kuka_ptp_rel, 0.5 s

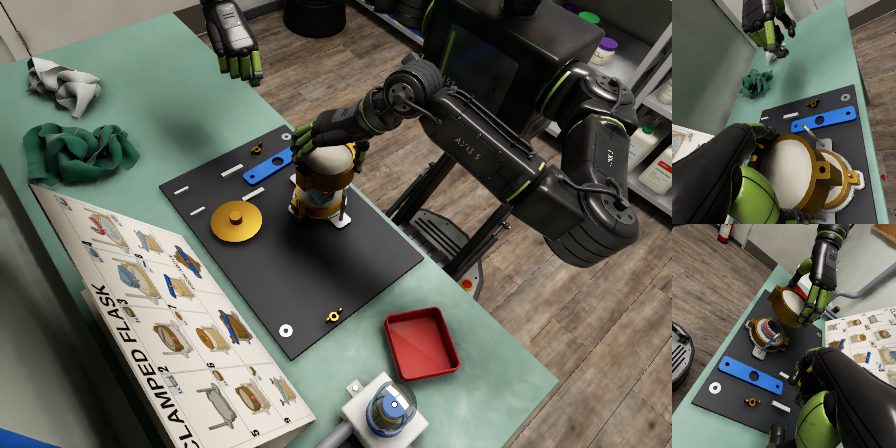R joints 101 62 -79 89 124 -87 -51, 458 -279 1073, 1 0 -100, 13 99 0, 29, tips 16 17 107, 16 78 108, 7 43 74, -10 40 66, -21 39 59. L joints 97 28 -77 105 89 -70 20, 444 -19 1054, 0 1 -100, -51 86 1, 94, tips 16 -5 125, 21 -114 119, 4 -113 122, -13 -108 121, -28 -105 102. Torso joints 375. Base. Camera 815 365 1618, -41 -40 -82, -76 64 7

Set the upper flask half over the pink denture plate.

R: PTP_REL {A1 0.17, A2 -0.07, A3 0.06, A4 -0.11, A5 0.05, A6 -0.18, A7 0.09}
R: GRIP(28.8)
L: PTP_REL {A1 -4.77, A2 -1.48, A3 -4.12, A4 1.71, A5 -6.75, A6 4.92, A7 2.62}
L: GRIP(79.1)
SET_torso({t1 -1.5})
